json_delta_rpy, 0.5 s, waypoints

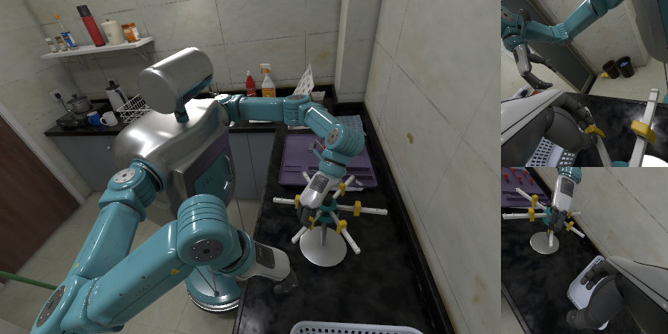R 489 -309 312, -24 -9 -97, 84 47 -26, 52, tips 15 14 124, 21 80 125, 4 80 125. L 524 -77 247, -4 -4 -100, 29 96 -5, 14, tips 15 -30 125, 25 -59 126, 7 -60 126. Base. Camera 620 -475 766, -42 66 -62, 89 44 -14

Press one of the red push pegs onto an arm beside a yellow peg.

{"right": {"position": {"x": -0.1, "y": 0.0, "z": 0.0}, "thumb": {"thumb_x": -0.2, "thumb_y": 0.2, "thumb_z": -0.1}, "index": {"index_x": -0.1, "index_y": -0.3, "index_z": -0.3}, "middle": {"middle_x": 0.0, "middle_y": 0.1, "middle_z": 0.0}}, "left": {"position": {"x": -1.2, "y": 9.2, "z": 31.9}, "grip": 0.24, "thumb": {"thumb_x": -0.1, "thumb_y": 2.5, "thumb_z": 0.0}, "index": {"index_x": -0.7, "index_y": -6.6, "index_z": -0.1}, "middle": {"middle_x": 0.0, "middle_y": -6.8, "middle_z": 0.0}}, "base": {"forward": -0.1, "left": 0.5, "turn_left": 0.0}}
